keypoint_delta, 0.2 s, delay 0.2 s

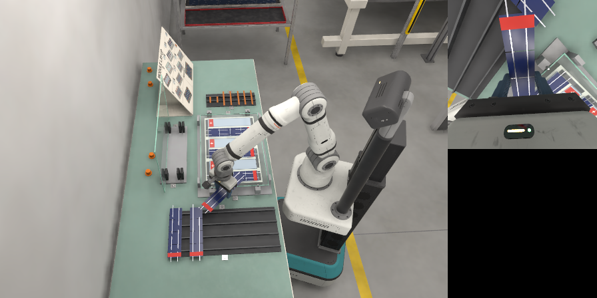R -3 1251 740, 0 100 0, -74 0 67, 51. Base. Camera 1322, 0 79 61, 100 0 0

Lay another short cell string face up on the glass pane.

R517501567480499488519499509 B500500500
